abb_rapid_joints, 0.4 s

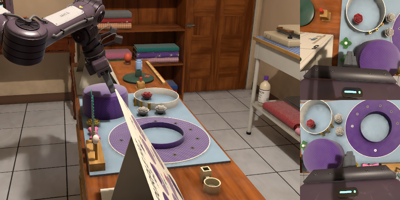R joints 63 32 -73 108 -84 -40 -39, 474 -64 136, 38 11 -92, 26 -97 -1, 0. L joints 79 48 -96 120 -79 -33 -6, 428 168 117, 33 7 -94, 22 -98 0, 0. Torso joints 774. Base. Camera 587 -1230 546, 1 93 -36, 100 0 2
T_ROB_R: MoveAbsJ [62.8,32.1,-73.0,108.2,-83.6,-40.0,-38.7], vmax, fine, tool0;
T_ROB_R: g_MoveTo 0.0;
T_ROB_L: MoveAbsJ [78.6,47.6,-95.8,120.3,-79.0,-33.2,-6.2], vmax, fine, tool0;
T_ROB_L: g_MoveTo 0.0;
Set_torso [773.5];
Set_base [0.0,0.0,0.0];

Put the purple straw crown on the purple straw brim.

T_ROB_R: MoveAbsJ [68.2,29.1,-82.4,103.5,-79.8,-36.4,-34.5], vmax, fine, tool0;
T_ROB_L: MoveAbsJ [79.1,47.2,-97.9,120.6,-77.9,-34.2,-5.3], vmax, fine, tool0;
T_ROB_L: g_MoveTo 1.2;
Set_torso [775.2];
Set_base [0.0,-0.1,0.0];
